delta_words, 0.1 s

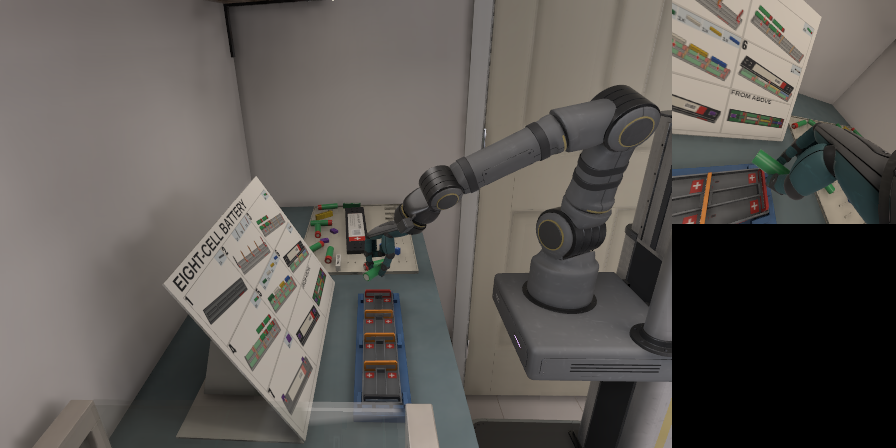R 56 442 760, -17 97 -17, -70 0 72, 6, tips 13 26 104, 13 51 106, 6 38 53. Base. Camera 1389, -2 41 91, 100 6 0

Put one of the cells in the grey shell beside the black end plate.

R left 9 near 62 ccw 12 close 6t501513496i502486495m500500500
